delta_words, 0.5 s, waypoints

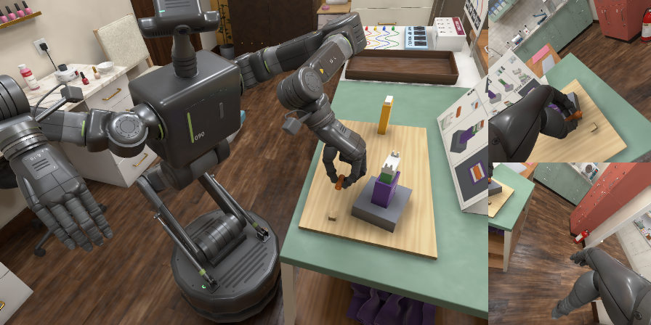R -311 373 342, 0 100 0, 71 0 -71, 96, tips 15 -12 123, 21 106 124, 4 106 125, -13 107 122, -28 104 102. L 161 485 495, -2 100 -5, -90 0 44, 8, tips 15 -34 124, 24 -57 125, 6 -58 125, -10 -40 59, -21 -40 53. Base. Camera 1466, -7 64 77, 99 11 0

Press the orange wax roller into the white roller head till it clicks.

R right 0 tipaway 0 L right 81 up 67 away 13 tipnear 5 cw 8 tipleft 3 close 8t502483494i498509497m500508497r500499499l500500499 B500500500
